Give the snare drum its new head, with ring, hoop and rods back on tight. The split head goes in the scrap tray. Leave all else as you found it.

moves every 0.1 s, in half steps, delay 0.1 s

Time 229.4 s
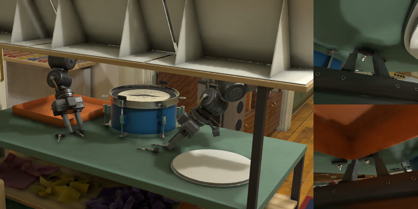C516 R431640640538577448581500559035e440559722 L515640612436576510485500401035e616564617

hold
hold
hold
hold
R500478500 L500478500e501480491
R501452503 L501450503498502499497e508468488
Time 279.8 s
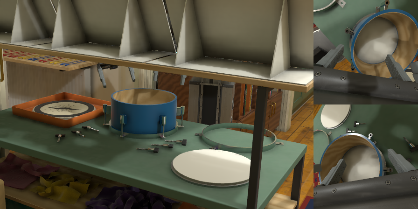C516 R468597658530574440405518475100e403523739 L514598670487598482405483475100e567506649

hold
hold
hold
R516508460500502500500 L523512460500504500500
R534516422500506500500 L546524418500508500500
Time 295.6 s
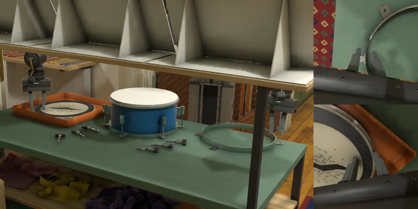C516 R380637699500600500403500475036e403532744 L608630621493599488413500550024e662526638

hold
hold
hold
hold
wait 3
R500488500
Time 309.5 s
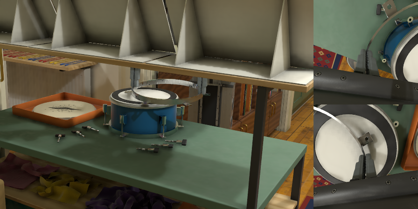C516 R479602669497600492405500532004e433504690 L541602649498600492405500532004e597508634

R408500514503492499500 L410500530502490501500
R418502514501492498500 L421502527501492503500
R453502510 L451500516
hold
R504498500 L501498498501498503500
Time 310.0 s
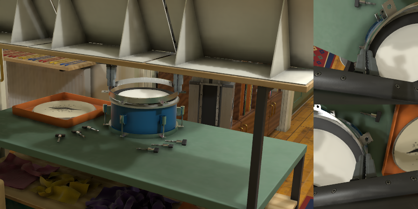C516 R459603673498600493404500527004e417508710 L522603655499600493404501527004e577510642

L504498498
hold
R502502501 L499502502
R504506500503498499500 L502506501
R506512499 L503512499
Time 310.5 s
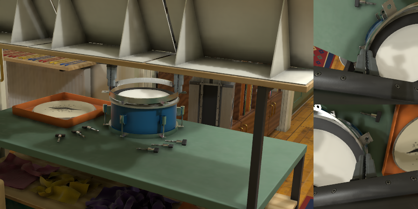C516 R459603672498600493404500527004e417508709 L523603655498600494404500526004e577510641

R506514499500498500500 L503514499
R505508503 L502510501499498502500
R503502509 L500502507
R504500512 L501498510
R506500513 L502498511
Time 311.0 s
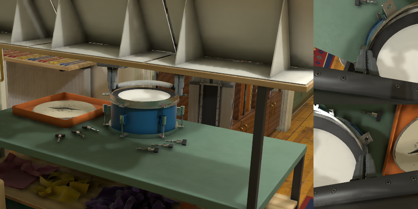C516 R460606673497600493404499526004e417509708 L523606656498600494404500526004e577513641

R506504509497498501500 L501504506496498502500
R506510506494498501500 L502510504493498503500
R507510504493498500500 L502510504492498505500
R505510503493498500500 L502508501493498503500
L502504501
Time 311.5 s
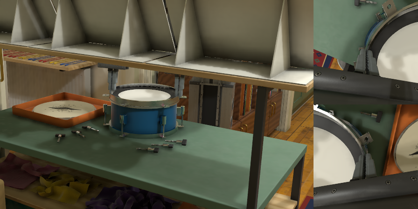C516 R460608673496599487403499526004e416511709 L524608657496599488403499526004e576514642

hold
R505500503
hold
R505500503501500498516 L502498501499500502516
hold
hold
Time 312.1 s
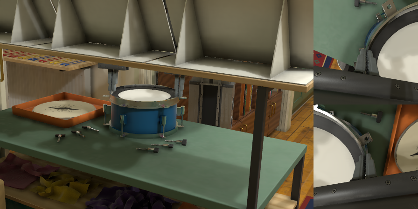C516 R460608674496599487404500526011e416512709 L523608657496599487403499526008e575514642

L503500499
hold
R500500500
hold
hold
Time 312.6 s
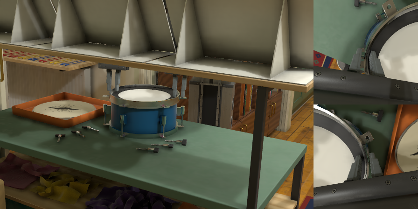C516 R461608674496599487403500526020e416512709 L524608657496599487403499526020e576514642

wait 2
R500472500499500502530 L500472500500500500530
R502450497498506499500 L505450496501494503500e512446503
R520458477491536487500 L534458477503468514500e553446484
R538476456485568476500 L561476456504440527500
R548486443486584470500 L576486442509426534500
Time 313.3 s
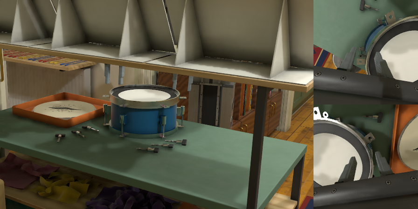C516 R463600671500599483410507543050e416508711 L528600654491599487401492510050e581506640

R551488440487586465500 L578490438513424535500
R548486440488584464500 L576490442516424534500
R545486445490582460500e505508489 L572486447518426535500
R542486449492582457500 L571484448521428535500
R543486447496582455500 L573486445523430534500
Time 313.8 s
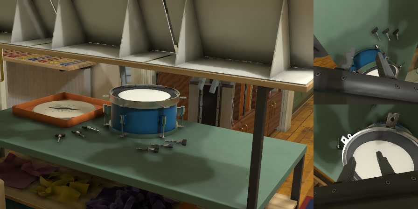C516 R476597655513594467474535590050e417510707 L548597638468594485427466441050e621511630

R547486442498580451500 L574488443528430534500
R547486442499578450500 L576486442532432535500
R545484445500574448500e506522487 L573486445534434536500
R545484445503574443500e507524485 L573484445538434536500
R543484447505572441500e508530484 L573484445541438536500
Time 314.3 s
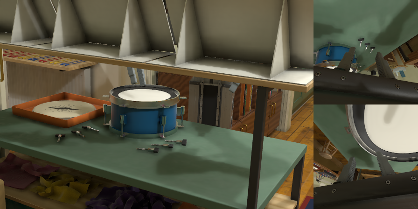C516 R488593639526584452557527578050e419516704 L569593622449584484491476403050e661521637

R540486449506566442500e508530484 L570484447538444534500
R525492468504540464500e505520492 L544492469524466522500
R508496488501514487500 L515496488509488508500
hold
hold
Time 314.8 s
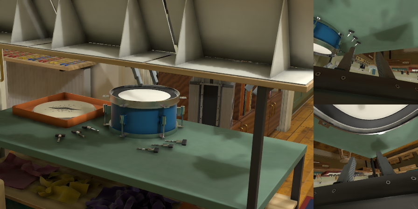C516 R496590631532577444587500550050e421522700 L581590613438576484526501403050e680527649

hold
hold
L503502502
hold
hold
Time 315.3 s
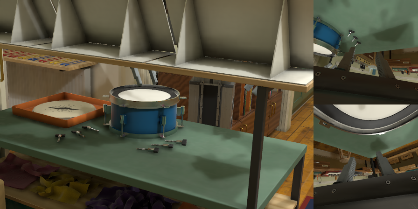C516 R495591631532577444587500550050e421522701 L581591614438577484526500403050e680527649

hold
B500500496
B500500485
B500500469
R496500502 L496500500 B500500453
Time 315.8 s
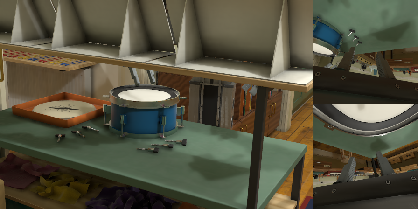C516 R492591633530577443588500547050e420522703 L577591613437576485523500403050e678527647

R493500503 B500500442
R493500503 L493498503 B500500434
B500500432
B500500433
B500500438
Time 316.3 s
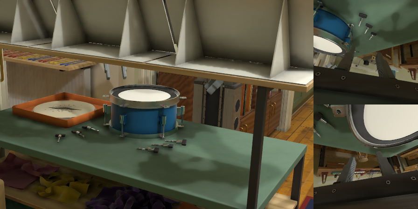C516 R464591654516577438597500526050e411522737 L541591615436577500499500400050e651527624

B500500447
L501500498 B500500460
R503500499 B500500475
R504500498 L504500498 B500500490
R506498494 L507500497
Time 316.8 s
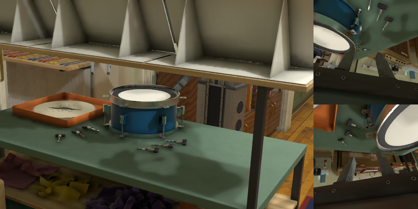C516 R449591671507576436599500510050e410522764 L519591620437577510484500401050e625527611

L506500499
R500500500
hold
hold
hold
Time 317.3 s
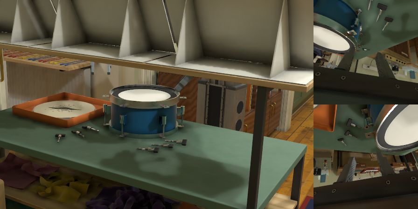C516 R449591670507577436599500510050e410522764 L520591620437577510484500401050e625527611

hold
R474530469 L488532485
R449562439 L475566472
R436580426 L468582465
R434580425e517546451 L467582462
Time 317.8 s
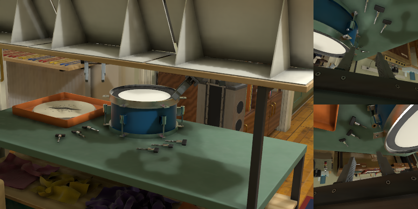C516 R443599662507577436599500510050e411527761 L517599616437577510484500401050e622531610

R438576430e521544449 L471580464
R443572433e526546445 L474576467
R443578433e534550436 L474576467
R442580432 L472578466
R442582432 L469580466
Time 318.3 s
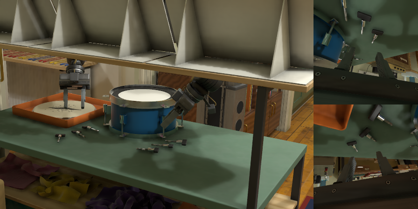C516 R426620643507577436599500511050e417540746 L509621606437577511484500401050e611542610

R446578439 L473572468
R467548462 L484544480
Re517506478
Le498494499
L501496503
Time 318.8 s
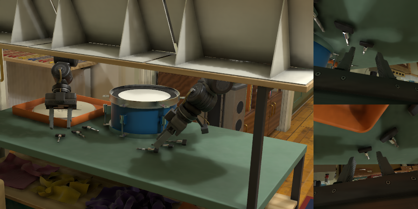C516 R417633632507577436599500511050e429551731 L504634601437577511484500401050e601551611

hold
hold
R499502497
hold
hold
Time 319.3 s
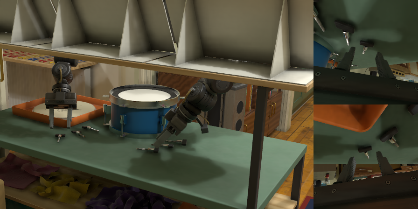C516 R417633632507577436599500510050e429550731 L504633601437577510484500401050e601550611

hold
L498500499
hold
hold
R501516491 L493518503
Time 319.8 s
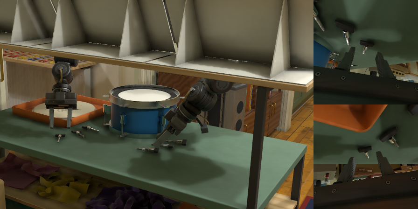C516 R417633632507577436599500510050e429550731 L504633601437577510484500401050e601550611

R504534483500502500500 L488534504
R504534486 L492532502
R500520493 L498520499
L502508501
hold
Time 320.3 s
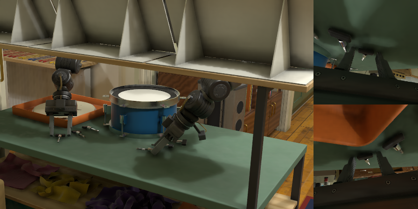C516 R418640629506577436600500510050e435556726 L502640601437577511484500401050e598554613

L500500500
hold
hold
R500500500
R500500500500500500460 L500498500500500500460
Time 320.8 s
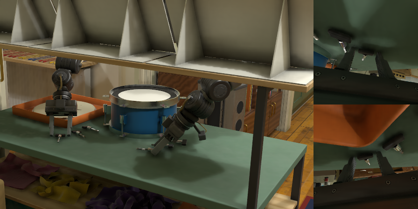C516 R418640629506577436600500509050e435556726 L502640601437577510484500401050e598554613

R500500500500500500460 L499500502500500500460
R500500500500500500460 L499500502500500500460
R502500501500500500464 L500500500500500500464
hold
hold
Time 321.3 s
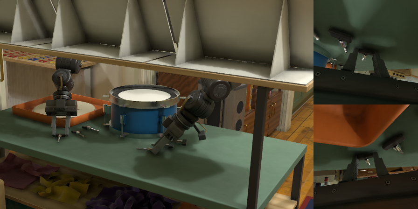C516 R418640630506577436600500509035e435556726 L502640601437577510484500401035e598554613

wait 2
R500476500 L500476500
R502450504501496503500 L501448503497502501500
R520424525502472516500 L507424512491512503500
R541416550502446530500 L513414525483522504500e533442486
R548410562502432534500 L515406529481526504500e535436487
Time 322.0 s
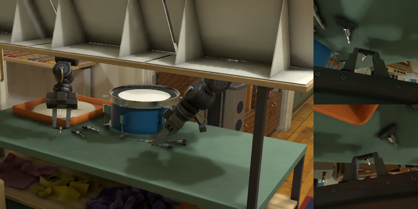C516 R420631631507577437598505518035e428548730 L503630602436576510480497402035e602549611

R552410564500428533500 L517406530480526506500e535438489
R553410562497428534500e469398542 L516408527480526506500e539444494
R552412560496428533500e481400538 L514410526480526506500e533448497
R552412560495428530500e487404539 L514408526480526506500
R551412561491426530500e492412538 L513410528478526505500
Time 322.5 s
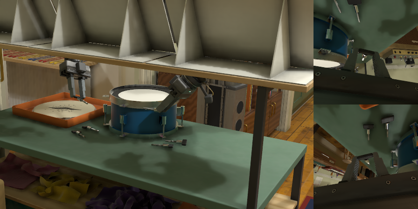C516 R433606648520580444562534571035e417521743 L507605609435575510459476412035e611533609

R550416563489426528500e494426543 L513416528475528505500
R548428559487426527500e492448545 L512430529472532506500
R545448555484424525500 L510454525466538509500
R542472549482426524500 L508478524460546510500
R538490544480426523500e495492523 L507492523456550510500
